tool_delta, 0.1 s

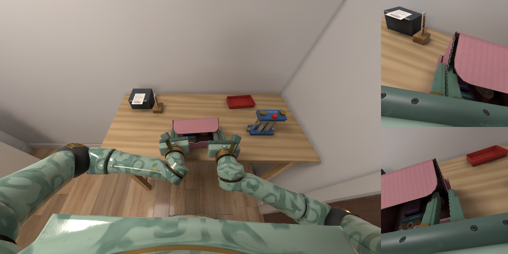R 119 473 322, -2 30 95, 100 4 1, 16. L -72 486 342, -10 30 95, 99 -3 12, 2. Base. Head 2 53. Camera 1410, 0 80 60, 100 0 0

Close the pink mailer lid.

R501504488505496494500 L499500500500500500498 B500500500
